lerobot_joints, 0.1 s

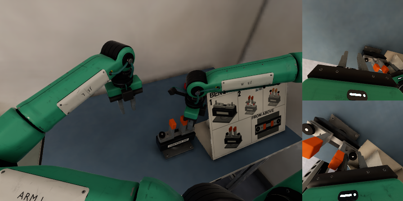R joints 100 -19 -109 75 -73 75 14, 458 237 122, -2 -7 -100, 97 -25 0, 30. L joints 118 91 -108 121 -84 99 -116, 408 484 232, -2 -2 -100, 56 -83 0, 30. Torso joints 673. Base. Camera 40 334 648, 71 12 -70, 15 -99 -2
{"right_j1.pos": 100.5, "right_j2.pos": -18.7, "right_j3.pos": -109.0, "right_j4.pos": 75.4, "right_j5.pos": -73.2, "right_j6.pos": 75.3, "right_j7.pos": 14.2, "right_grip.pos": 28, "left_j1.pos": 117.9, "left_j2.pos": 91.2, "left_j3.pos": -107.6, "left_j4.pos": 121.0, "left_j5.pos": -84.0, "left_j6.pos": 99.5, "left_j7.pos": -115.5, "left_grip.pos": 28, "t1.pos": 673.1, "forward.pos": 0.0, "left.pos": 0.0, "turn_left.pos": 0.0}

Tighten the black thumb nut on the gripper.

{"right_j1.pos": 99.7, "right_j2.pos": -18.3, "right_j3.pos": -107.6, "right_j4.pos": 76.6, "right_j5.pos": -76.6, "right_j6.pos": 76.4, "right_j7.pos": -9.3, "right_grip.pos": 28, "left_j1.pos": 117.9, "left_j2.pos": 91.2, "left_j3.pos": -107.6, "left_j4.pos": 121.0, "left_j5.pos": -84.0, "left_j6.pos": 99.5, "left_j7.pos": -115.5, "left_grip.pos": 28, "t1.pos": 673.2, "forward.pos": 0.0, "left.pos": 0.1, "turn_left.pos": 0.0}
